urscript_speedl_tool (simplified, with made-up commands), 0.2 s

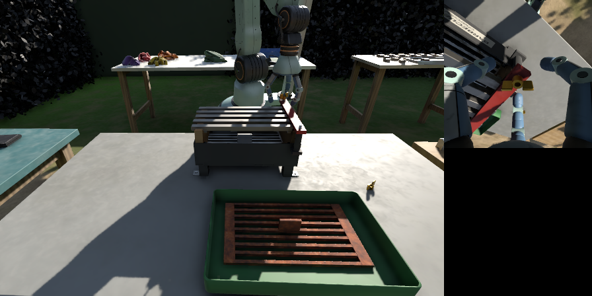R 219 262 806, 0 100 0, 100 0 7, 72, tips 0 -44 147, 38 22 146, -38 22 146. Base. Camera 451, -1 50 87, 100 2 0

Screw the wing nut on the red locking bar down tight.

speedl(in_tool([0.000, 0.000, -0.005, 0.00, 0.00, 0.00]), a=5)
rq_move(126)
set_thumb([0.000, 0.000, 0.000])
set_index([0.000, 0.000, 0.000])
set_middle([0.000, 0.000, 0.000])
set_base([0.000, 0.000, 0.00])
